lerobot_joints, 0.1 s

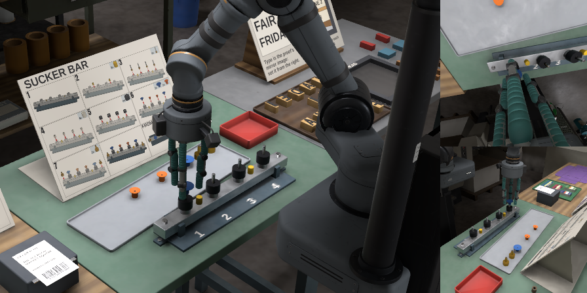R joints 33 -71 26 119 -11 42 -6, 441 111 119, -1 0 -100, 55 -84 0, 47. Torso joints 822. Camera -469 1065 1046, 55 -64 -53, -74 -67 5
{"j1.pos": 33.1, "j2.pos": -71.3, "j3.pos": 25.6, "j4.pos": 118.9, "j5.pos": -10.6, "j6.pos": 41.6, "j7.pos": -5.9, "grip.pos": 37, "t1.pos": 822.4}

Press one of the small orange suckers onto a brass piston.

{"j1.pos": 32.6, "j2.pos": -70.5, "j3.pos": 23.9, "j4.pos": 118.1, "j5.pos": -11.4, "j6.pos": 44.5, "j7.pos": -7.0, "grip.pos": 37, "t1.pos": 822.4}
